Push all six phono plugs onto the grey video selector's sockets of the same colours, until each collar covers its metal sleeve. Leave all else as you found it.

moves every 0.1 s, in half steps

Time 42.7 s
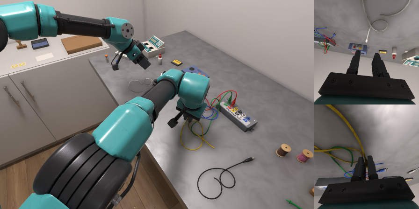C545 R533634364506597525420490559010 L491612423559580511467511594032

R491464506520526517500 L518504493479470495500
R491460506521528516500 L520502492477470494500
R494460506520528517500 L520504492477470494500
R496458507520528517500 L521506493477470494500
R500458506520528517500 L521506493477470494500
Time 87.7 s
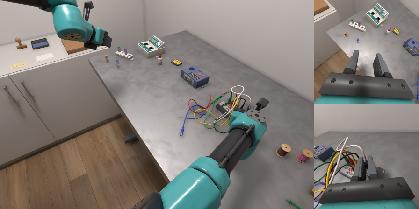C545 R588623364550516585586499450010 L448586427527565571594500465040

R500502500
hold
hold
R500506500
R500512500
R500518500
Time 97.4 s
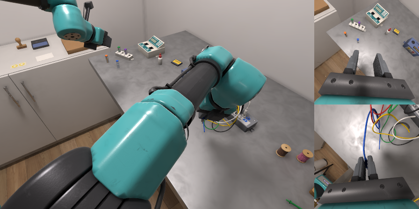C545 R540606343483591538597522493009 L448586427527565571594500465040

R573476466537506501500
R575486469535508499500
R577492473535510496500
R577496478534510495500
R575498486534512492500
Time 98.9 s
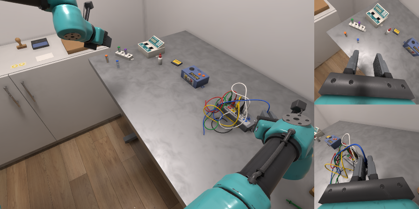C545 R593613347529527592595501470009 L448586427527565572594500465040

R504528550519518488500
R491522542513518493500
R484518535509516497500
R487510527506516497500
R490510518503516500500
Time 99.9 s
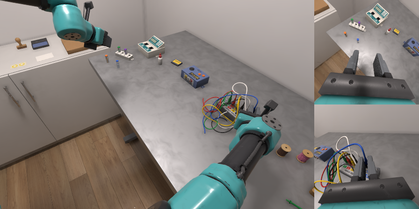C545 R590619358550516585586500450009 L448586427527565571594500465040

hold
hold
R501502504
R503504506
R504508507
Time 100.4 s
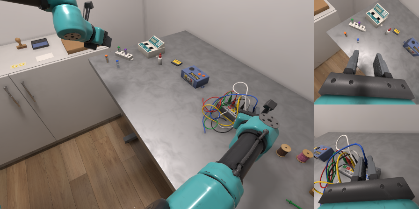C545 R590620359550516585586500450009 L448586427527565572594500465040

R504508504
R501510504
R501510501
R501510501
R500506500
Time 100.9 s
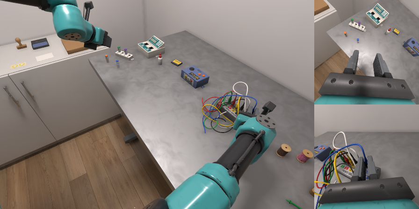C545 R591622360550516585586500450009 L448586427527565571594500465040

R500508500
R500508500
R500508500
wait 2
R500500500
R500502500
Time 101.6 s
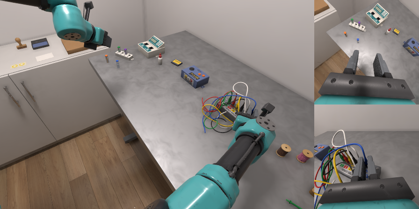C545 R591624360550516585586500450009 L448586427527565571594500465040

R500506500
R500512500
R500518500
R499522499497500500500
R499524499
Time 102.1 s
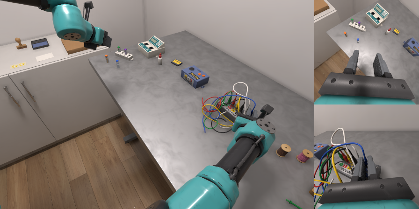C545 R591625360550515585586499450009 L448586427527565572594500465040

R499528499497500503500
R499528499
R499524499
hold
hold
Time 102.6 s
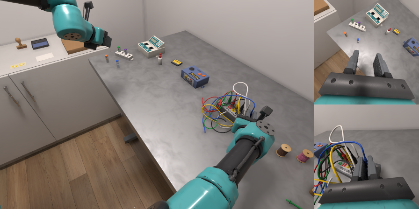C545 R591626360550515585586500450009 L448585427527565572594500465040

hold
R500508500
R500498500497500500500
R500494500
hold
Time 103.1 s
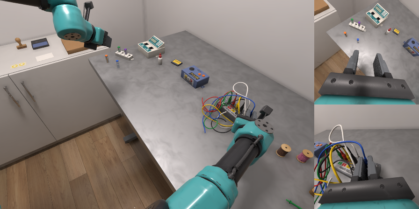C545 R591627360550517585586499450009 L448586427527565571594500465040

hold
R500500500
hold
hold
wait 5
R500500500500500500510
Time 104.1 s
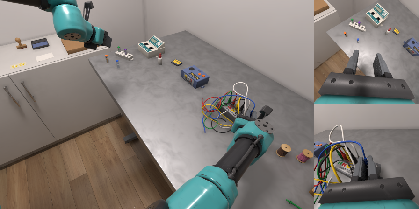C545 R591627360550516585586499450009 L448586427527565571594500465040

hold
hold
hold
hold
hold
R497494494
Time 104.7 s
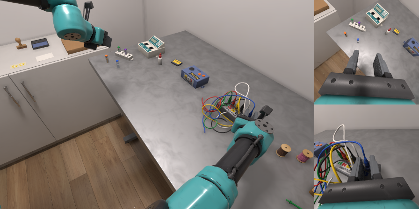C545 R591627360550517585586499450019 L448586427527565571594500465040

R493488487
R489484477
R485486467501500501521
R484484452
R484484438500500500540
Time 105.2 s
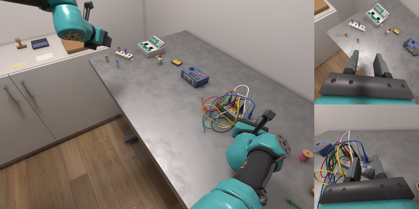C545 R587622350550516585586500449037 L448586427527565571594500465040

R483480428500500500537
R478478426500498500540
R474476430500498500540
R473476437500498500534
R474474447
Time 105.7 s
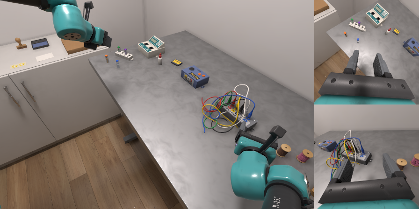C545 R581616332550516585586500449082 L448586427527565571594500465040

R479478459
R483482471
R489490483
hold
R499498499
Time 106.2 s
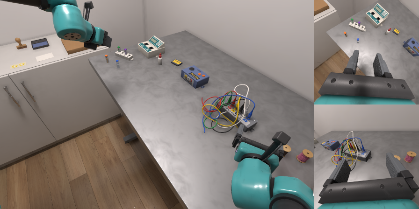C545 R578613326550516585586500450094 L448586427527565571594500465040

hold
hold
hold
hold
hold
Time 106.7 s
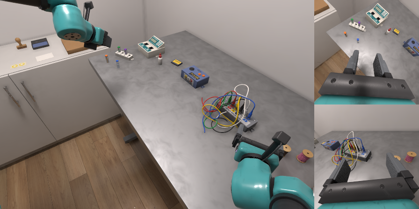C545 R578613326550516585586500450094 L448586427527565571594500465040

hold
hold
hold
hold
hold
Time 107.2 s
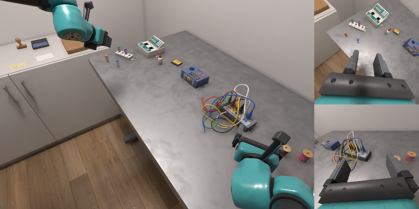C545 R578613326550516585586500450094 L448586427527565571594500465040

done
